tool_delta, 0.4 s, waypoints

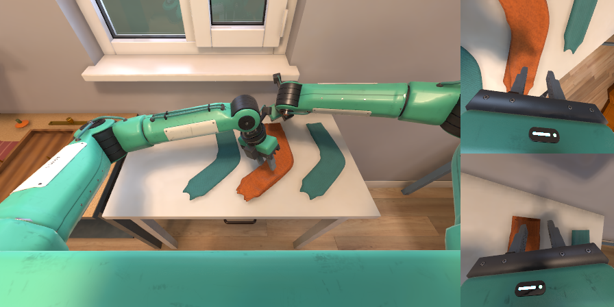R 197 500 572, 13 80 59, 88 -36 31, 39. L 117 499 330, 39 91 -11, 67 -36 -64, 37. Base. Head 0 53. Camera 1376, 0 80 60, 100 0 0

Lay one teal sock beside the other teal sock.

R449587520514504517499 L560580549522505501508 B500500500 E502500
